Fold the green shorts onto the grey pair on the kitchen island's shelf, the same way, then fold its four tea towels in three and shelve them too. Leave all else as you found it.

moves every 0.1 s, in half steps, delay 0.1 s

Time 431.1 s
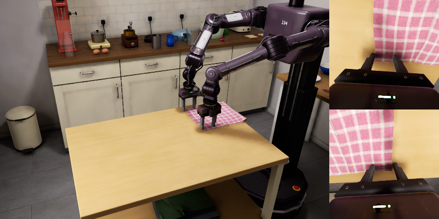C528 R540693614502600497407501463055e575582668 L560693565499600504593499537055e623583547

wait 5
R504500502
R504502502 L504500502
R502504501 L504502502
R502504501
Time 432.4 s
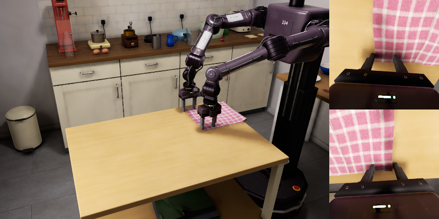C528 R540694614502600497407501463055e576583667 L560694565499600504593499536055e623584547

R507506503499500502491 L508504501500500500490
R509506504 L510504502
R507504503499500502496 L509504504501500498490
R507504503500500500500 L507504503501500498496
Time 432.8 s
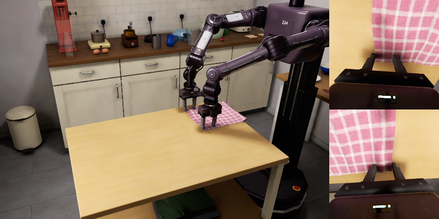C528 R541694614502600497407501463042e575583668 L561694565499600504593500536045e623584546

R507506503500500500495 L510504502500500500492
R509506504 L512504503
R509504504500500500496 L510504502501500498495
R509504504 L510504502
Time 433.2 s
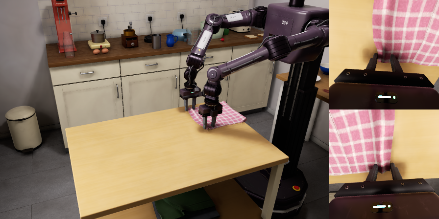C528 R542694614502600498407501463033e575583669 L562694566499600504593500536032e624584545

R507506503498500499496 L510504502500500500496
R511506505 L512502503
R509506504499500502495 L510502502500500500495
R508506506 L509504504
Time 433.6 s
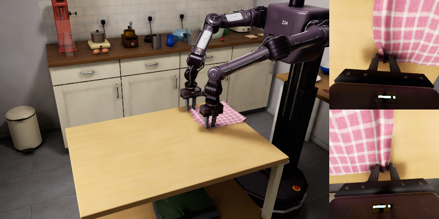C528 R543694615503600497407501463024e575582670 L563694566499600504593500536023e624583544

R508506506500500500496 L507504503501500498496
L510504502
R509506504500500500495 L508502501500500500495
R511506505 L510502502
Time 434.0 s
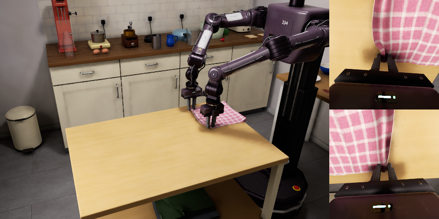C528 R544694615502600497407501463014e575582671 L564694567499600504593499536015e625583544

R509506504500500500496 L508504501500498500496
R510506507 L510504502
R508506506500500500497 L510502502500500500497
R508506506 L510504502
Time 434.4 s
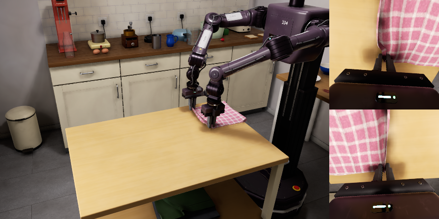C528 R545694616502600497407501463004e575582672 L565694567499600504593500537007e625583543

R507506505500500500495 L508504501498500499495
R508506506 L510504502
R508506506 L508504501501500498500
hold
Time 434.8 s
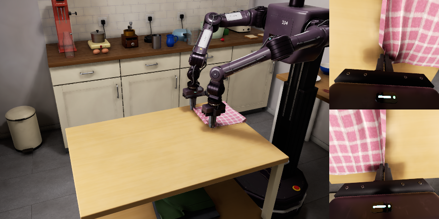C528 R546694616501600497407500463003e575582673 L566694567499600504593500537002e625583542

hold
R505508504
hold
R505506504501500498500
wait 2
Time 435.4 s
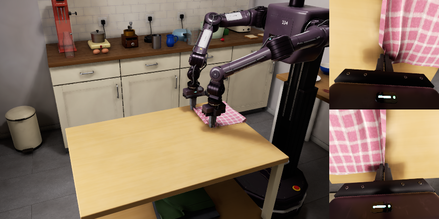C528 R546694616502600497407501463003e575582673 L566694567499600504593499537002e625583542

R508498506499500502500 L508494501497500501500
R513488506498500506500 L512484503496500505500
R518474508495502511500 L516472503495500511500
R524464510494502515500 L524464506495502515500
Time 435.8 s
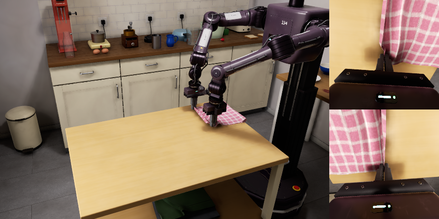C528 R548691617498600495407496464003e574579678 L567691568495600502593504537002e627580539

R528464512490500518500 L528464510494502519500
R530466511490498518500 L530468511494500519500
R531472514492500518500 L531472514494500519500
R531476514491500520500 L533476514493500521500
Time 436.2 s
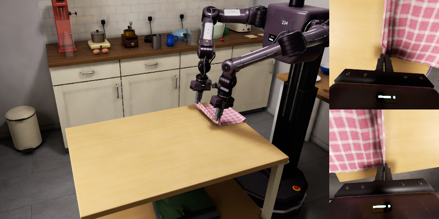C528 R555684620482598488409479464003e574574689 L575683571478598497591521535002e634575530

R536482513489500519500 L536482513493500521500
R539486515489500521500 L537486514493500521500e515492485
R539490515490498522500 L539490515492500523500e511494490
R539494515490498522500 L539494515492500523500
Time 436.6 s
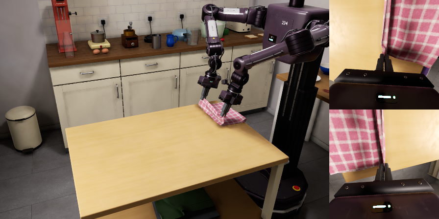C528 R562681622469593481413464466003e575573698 L582680574464593492587536534002e638573526

R539498515491500520500e505524528 L539498515493502521500
R539502515491500520500e505532528 L539502515493502521500
R539506515491498520500e509534530 L539506515495500522500e508530492
R540510513489498519500e510540533 L539510515493500521500e511544490
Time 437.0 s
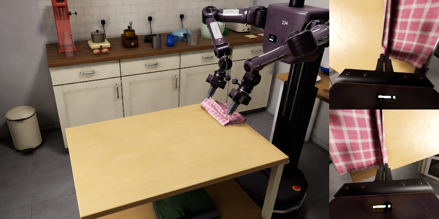C528 R570681626455586474420449468003e576579704 L590681577450586488580551531002e639576524

R538512512489498519500e513536530 L537512514493500521500
R537514514491500520500e508528517 L537514516493502521500
R537516514492500518500e498512495 L537516516494502519500
R536518512491498516500e489498469 L536518513495500515500
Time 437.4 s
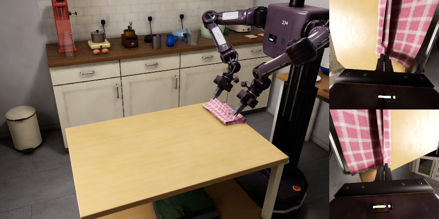C528 R580685629443576468429435472003e578585708 L599685581436575484570565527002e638582526

R530518506493498512500e496522479 L528518510497500512500e478510525
R523514503494498508500e512554507 L521516507498502510500e480504526
R519514506494498508500e524576521 L518514508497502507500e475504528
R514512508494500508500e525574513 L520512509497500507500
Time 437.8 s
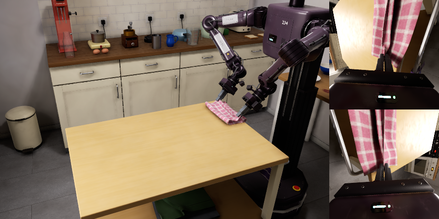C528 R585689631439572465433431474003e580596708 L603688583431570483566571525002e633584532

R513510510496500509500e519562495 L518514508497500507500
R511508505496500509500e511544490 L514512504
L506504501501500503500
hold
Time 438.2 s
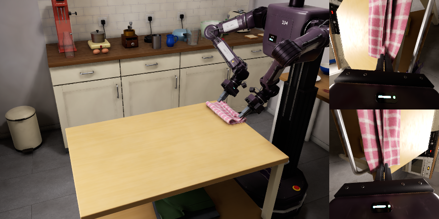C528 R586691632436568464436427475003e583605707 L605690583429568483564573525002e630586536

hold
hold
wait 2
L503500499
R502500501
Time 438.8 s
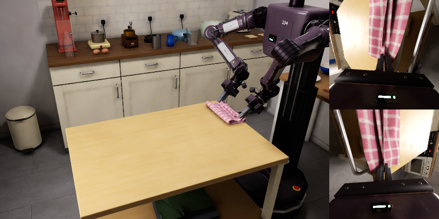C528 R586691632436568464436427475003e583605706 L606690583429568483564573525002e629586536

R502502501 L502502501
hold
R504502500
L501502498
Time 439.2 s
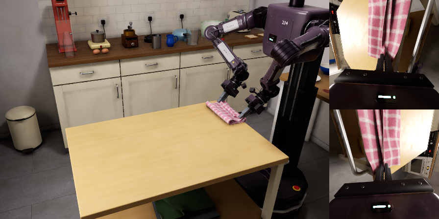C528 R586691632436568464436427475003e583606706 L606691584429568483564573525002e629586537

R504502502 L503502499
L506500502
R508502501 L509500504
R510502502 L510500502
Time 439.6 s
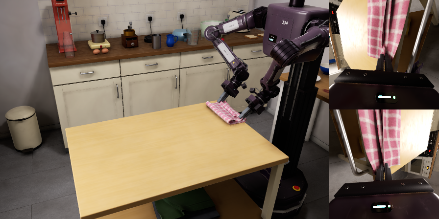C528 R586691632436568464436427476003e583606706 L606691584429568483564573525002e629587537

L510500502
R507502503 L508500501
R507502503 L506502502
hold
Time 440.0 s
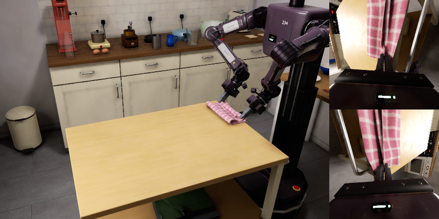C528 R587691632436568464436427476003e583606705 L608691584429568483564573525002e629588537

hold
Le493500510
hold
hold
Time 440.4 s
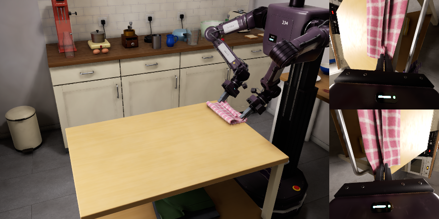C528 R587691632436568464436427476003e583606705 L608691584429568483564573525002e628588539

hold
R506498501e504502515 L501498498
R506494502503498499512e509502519 L501494498499502502513
R504490502e507500518 L502488501
